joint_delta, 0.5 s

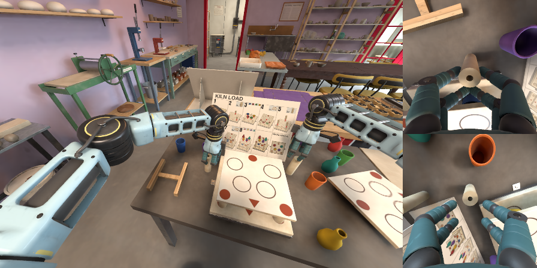R joints 96 49 -96 68 -86 91 48, 569 -357 128, -1 0 -100, -87 49 0, 44, tips 19 -30 131, 19 30 131, -19 30 131, -19 -30 131. L joints 95 7 -101 67 -82 83 39, 527 -5 88, 0 1 -100, 94 -34 -1, 26, tips 19 21 130, 19 -21 130, -19 -6 125, -19 6 125. Torso joints 620. Base. Camera 140 6 551, 77 7 -63, 9 -100 0

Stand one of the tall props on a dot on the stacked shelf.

R500501500501500500500501t500500500i500500500m500500500r500499500 L603516569601565594591485t500486496i500521492m500505499r500496499 B500500500
